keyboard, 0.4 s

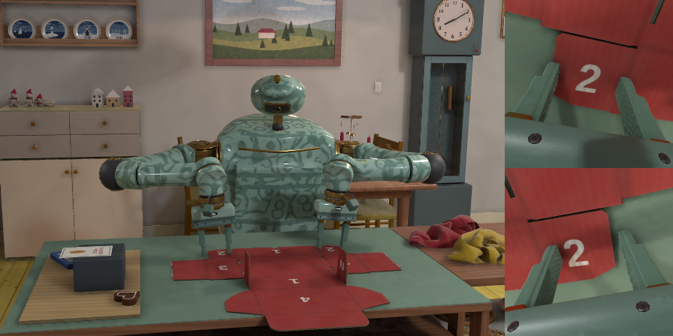R -94 530 1672, 8 100 1, -98 8 -17, 57. L 222 527 1722, -9 100 -2, -98 -9 -16, 56. Base. Camera 545, 0 18 98, 100 -1 0

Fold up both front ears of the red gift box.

R> d11 r2 w3 x1 L> a9 r2 s1
